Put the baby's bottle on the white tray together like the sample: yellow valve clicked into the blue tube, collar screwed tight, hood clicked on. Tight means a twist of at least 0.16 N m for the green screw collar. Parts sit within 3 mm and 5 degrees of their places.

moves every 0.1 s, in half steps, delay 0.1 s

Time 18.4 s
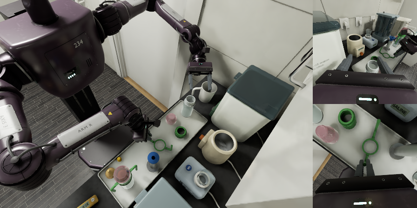C556 R495682326534594500493502400008e422601274 L552647369499537407400496499076e494599482

R487456504510500490500 L461494474498502527500
R489460503517500486500 L456494468498502532500
R491466505523502481500 L451492466498504535500
R493470507526502475500 L450492465496504537500
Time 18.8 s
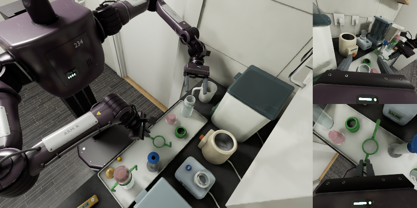C556 R493674327541591509493513401008e411601267 L545646363490535407403476501076e497598480

R496472507528502474500 L453492465496502537500
R494474508529502475500 L451492466496502537500
R494474508529502475500 L451492466496502537500
R493474507528502474500 L451492466498504535500
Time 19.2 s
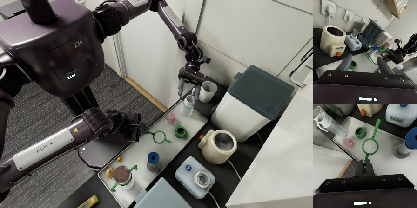C556 R492668329557578526496535406008e393607262 L535644355479527406414449504076e500596477

R493472507528500474500 L451492466498504535500
R493472507528500474500 L453492465496502537500
R491472505528502474500 L454490466496502537500
R491470505529502475500 L454490466498502535500
